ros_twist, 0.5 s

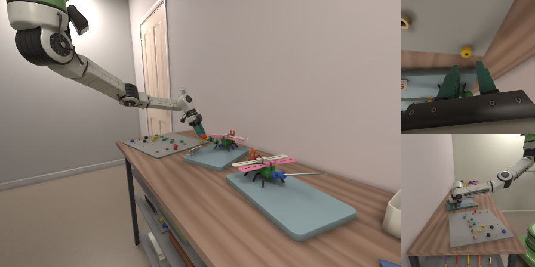R 992 -88 65, 13 -45 -88, 96 28 0, 34. Base. Camera 155 -769 325, 75 62 -23, 63 -77 -1

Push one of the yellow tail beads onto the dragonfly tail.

twist: {linear: {x: -0.001, y: -0.001, z: -0.063}, angular: {x: 0.00, y: 0.00, z: 0.00}}
gripper: {position: 0.034}
cmd_vel: {linear: {x: 0.000, y: 0.000}, angular: {z: 0.000}}
